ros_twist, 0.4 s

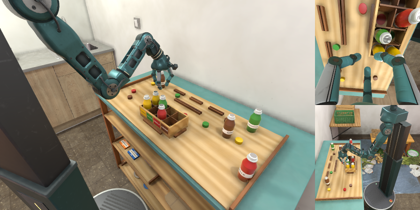R 472 -206 165, 0 -1 -100, -60 80 -1, 38, tips 0 -27 152, 24 14 153, -24 14 152. Base. Camera -266 -475 577, 76 31 -57, 35 -94 -4

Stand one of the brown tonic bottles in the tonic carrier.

twist: {linear: {x: 0.229, y: 0.082, z: -0.007}, angular: {x: -0.01, y: -0.07, z: 0.48}}
gripper: {position: 0.037}
thumb: {thumb_x: 0.000, thumb_y: 0.000, thumb_z: 0.000}
index: {index_x: 0.000, index_y: 0.000, index_z: 0.000}
middle: {middle_x: 0.000, middle_y: 0.000, middle_z: 0.000}
cmd_vel: {linear: {x: 0.000, y: 0.000}, angular: {z: 0.000}}
